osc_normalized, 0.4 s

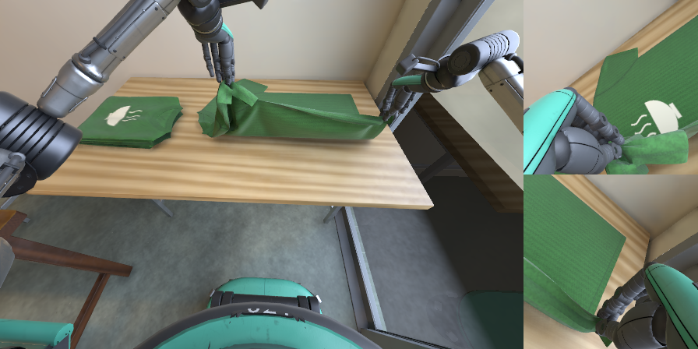R 612 -342 939, -1 0 -100, 100 0 -1, 0, tips 17 38 125, 22 52 126, 9 51 126, -12 47 122, -28 49 109. L 610 114 1037, 0 0 -100, -100 -5 0, 0, tips 13 -42 124, 21 -52 126, 1 -52 125, -12 -47 122, -28 -49 110. Base. Head 3 46. Camera 144 4 1262, 58 4 -81, 5 -100 -1

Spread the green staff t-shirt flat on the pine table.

[-0.147, -0.002, -0.151, 0.000, 0.000, 0.000, 1.00, 0.000, 0.000, 0.000, 0.000, 0.000, 0.000, 0.000, 0.000, 0.000, 0.000, 0.000, 0.000, 0.000, 0.000, 0.000, -0.208, -0.005, -0.184, -0.001, 0.002, 0.025, 1.00, 0.000, 0.000, 0.000, 0.000, 0.000, 0.000, 0.000, 0.000, 0.000, 0.000, 0.000, 0.000, 0.000, 0.000, 0.000, 0.000, 0.000, 0.000, 0.000, 0.000]
